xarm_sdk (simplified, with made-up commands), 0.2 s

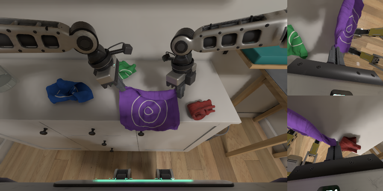R 396 -149 898, -18 -17 -97, 70 -72 0, 2. L 405 83 931, 2 -31 -95, -100 -7 0, 2. Base. Head 0 54. Camera 113 0 1285, 58 0 -81, 0 -100 0
right.set_servo_cartesian([395.6, -148.6, 898.1, 180.0, 14.3, 44.0])
right.set_gripper_position(16)
left.set_servo_cartesian([405.4, 82.5, 931.1, 180.0, -18.3, -86.1])
left.set_gripper_position(19)
base.move(0.0, 0.0, 0.0)
head.move(0.0, 54.3)

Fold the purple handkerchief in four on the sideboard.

right.set_servo_cartesian([414.2, -148.9, 895.5, 180.1, 13.7, 44.0])
right.set_gripper_position(32)
left.set_servo_cartesian([424.2, 81.3, 928.0, 180.1, -18.3, -86.1])
left.set_gripper_position(24)
